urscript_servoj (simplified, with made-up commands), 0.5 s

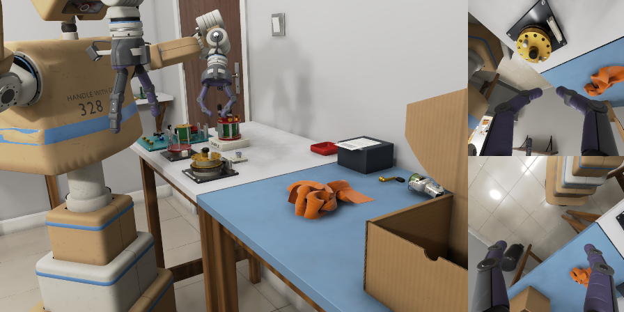R joints 154 26 -123 111 -71 49 77, 335 -234 1083, 0 0 -100, 0 100 0, 126, tips 0 -74 146, 0 74 147. L joints 101 60 -72 129 -72 23 4, 335 190 1003, 9 -54 -84, 97 23 -4, 21, tips 0 25 144, 0 -13 142. Torso joints 443. Base. Camera 769 -939 1236, -31 91 -29, 95 31 -5
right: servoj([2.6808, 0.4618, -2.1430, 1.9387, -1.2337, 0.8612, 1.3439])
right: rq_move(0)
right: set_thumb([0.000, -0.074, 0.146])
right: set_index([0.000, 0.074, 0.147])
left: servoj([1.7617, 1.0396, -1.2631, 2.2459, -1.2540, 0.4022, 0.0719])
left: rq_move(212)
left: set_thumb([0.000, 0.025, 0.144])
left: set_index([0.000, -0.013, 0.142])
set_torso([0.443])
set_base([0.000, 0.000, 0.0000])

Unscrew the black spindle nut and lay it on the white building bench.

right: servoj([2.6801, 0.4634, -2.1424, 1.9405, -1.2327, 0.8597, 1.3457])
left: servoj([2.1285, 0.7171, -1.6651, 2.3033, -1.2407, 0.3666, -0.7500])
left: rq_move(169)
left: set_thumb([0.000, 0.030, 0.146])
left: set_index([0.000, -0.029, 0.146])
set_base([0.000, 0.000, -0.0003])
